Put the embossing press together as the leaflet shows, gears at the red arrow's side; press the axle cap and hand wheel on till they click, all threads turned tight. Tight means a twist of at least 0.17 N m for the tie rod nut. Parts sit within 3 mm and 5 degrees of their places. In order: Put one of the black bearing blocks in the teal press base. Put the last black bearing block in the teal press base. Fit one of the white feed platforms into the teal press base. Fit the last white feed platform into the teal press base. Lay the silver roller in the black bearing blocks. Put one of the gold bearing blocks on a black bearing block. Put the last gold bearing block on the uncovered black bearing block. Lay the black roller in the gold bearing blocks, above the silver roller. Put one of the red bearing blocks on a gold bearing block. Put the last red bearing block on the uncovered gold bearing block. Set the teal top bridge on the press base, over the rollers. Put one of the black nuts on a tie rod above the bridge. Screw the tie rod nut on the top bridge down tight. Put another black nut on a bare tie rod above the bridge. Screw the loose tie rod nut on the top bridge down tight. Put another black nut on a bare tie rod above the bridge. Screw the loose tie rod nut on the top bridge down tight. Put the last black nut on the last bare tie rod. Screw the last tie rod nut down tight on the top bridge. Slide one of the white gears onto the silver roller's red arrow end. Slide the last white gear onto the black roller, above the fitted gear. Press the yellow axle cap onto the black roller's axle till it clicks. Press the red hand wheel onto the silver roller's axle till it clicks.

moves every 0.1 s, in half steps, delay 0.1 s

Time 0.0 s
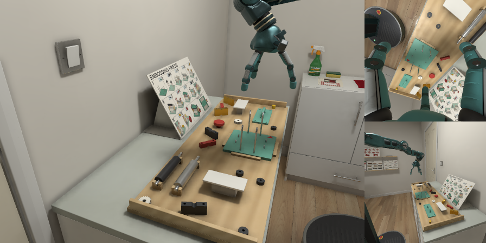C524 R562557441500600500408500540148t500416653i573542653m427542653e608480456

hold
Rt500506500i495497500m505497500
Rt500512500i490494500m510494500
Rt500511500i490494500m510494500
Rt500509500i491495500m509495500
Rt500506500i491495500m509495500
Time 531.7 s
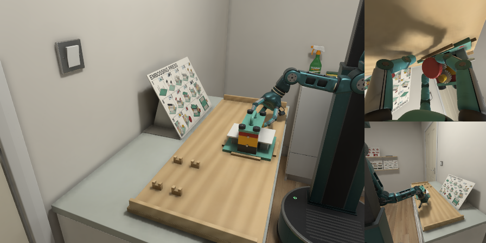C524 R581621506440561448505439421048t500469652i529517654m471517653e681577504

R495498489500500500500
R495500493
R495500493
R497500492
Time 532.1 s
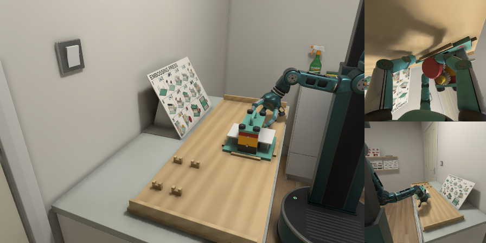C524 R580621504440561449505439421048t500469652i529517654m471517653e680576504

hold
hold
R500500500
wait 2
R497500494
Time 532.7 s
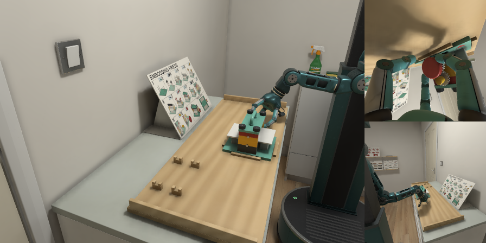C524 R580621503440561448505439421048t500469652i529517654m471516653e680576503

R495500487
R495500487
R497500492
R497498492
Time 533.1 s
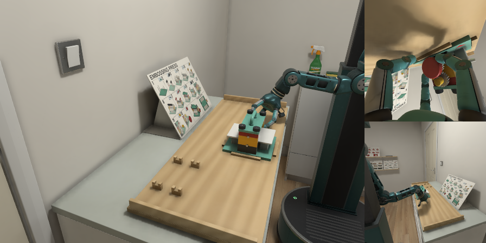C524 R579621501440561449505439421048t500469652i529517654m471516653e679576503

R495498491
R495498489
R495498487i494497498m506497499
R495498487i491495496m508495497
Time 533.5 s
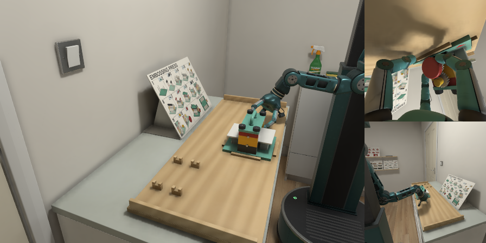C524 R579621501440561449505439421048t500469652i529517653m471516653e679576503

Ri488493495m511494497
Ri485491494m514492495
Ri484490494m515491495
hold
R498498496
R502498502
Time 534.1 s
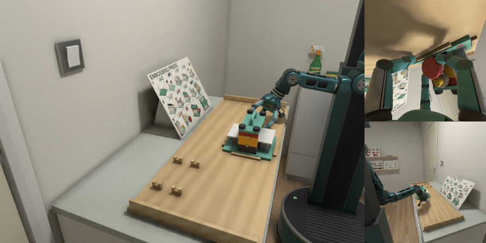C524 R579621501440561448505439421048t500469652i529517653m471517653e679576503

R503500506
R503500510
R503498510
hold
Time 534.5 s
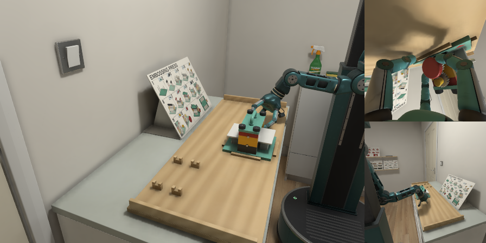C524 R579621501440561448506439421049t500469652i529517653m471516653e679576503

hold
R500498500
R498498496
R498498496
hold
